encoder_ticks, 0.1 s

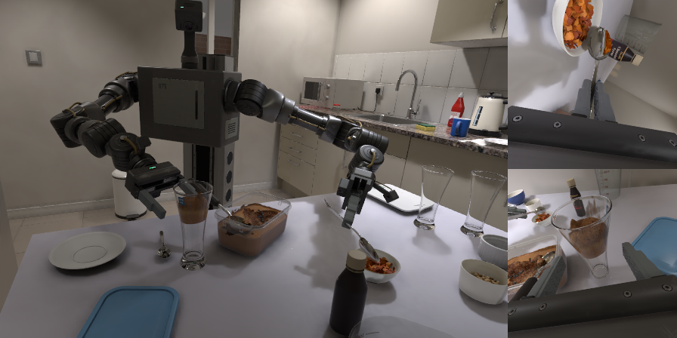R joints 73 -9 -79 66 -26 -10 -109, 590 297 128, 28 88 -38, 95 -30 0, 88. L joints 132 117 -125 105 -37 4 -12, 446 644 102, 89 -11 -45, 46 8 88, 7. Torso joints 601. Camera 1111 634 404, -91 -30 -29, -33 94 6
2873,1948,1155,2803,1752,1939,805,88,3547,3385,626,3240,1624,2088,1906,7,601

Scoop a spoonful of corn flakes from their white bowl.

2873,1893,1141,2704,1772,1975,782,88,3548,3386,624,3239,1627,2090,1904,0,601
